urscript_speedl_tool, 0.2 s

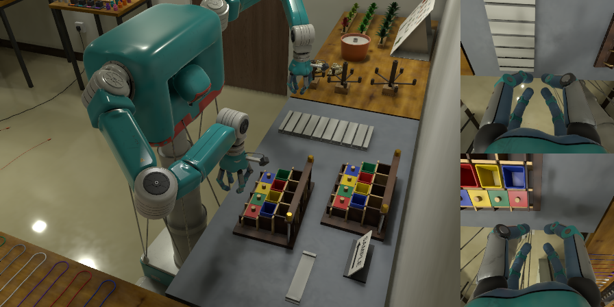R -31 842 908, -2 100 -3, -90 -3 -42, 35, tips 0 -25 123, 23 0 123, 0 24 123, -23 0 123. L 215 816 1388, -1 100 1, 39 1 -92, 23, tips 0 18 123, 18 0 123, 0 -18 123, -18 0 123. Base. Camera 1045, -3 62 78, 100 5 0

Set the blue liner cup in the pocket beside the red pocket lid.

speedl(in_tool([-0.016, 0.137, -0.114, 0.00, 0.00, 0.00]), a=5) # right
rq_move(174) # right
set_thumb([0.000, 0.000, 0.000]) # right
set_index([0.000, 0.000, 0.000]) # right
set_middle([0.000, 0.000, 0.000]) # right
set_ring([0.000, 0.000, 0.000]) # right
speedl(in_tool([0.000, 0.000, 0.000, 0.00, 0.00, 0.00]), a=5) # left
rq_move(209) # left
set_thumb([0.000, 0.000, 0.000]) # left
set_index([0.000, 0.000, 0.000]) # left
set_middle([0.000, 0.000, 0.000]) # left
set_ring([0.000, 0.000, 0.000]) # left
set_base([0.000, 0.000, 0.00])
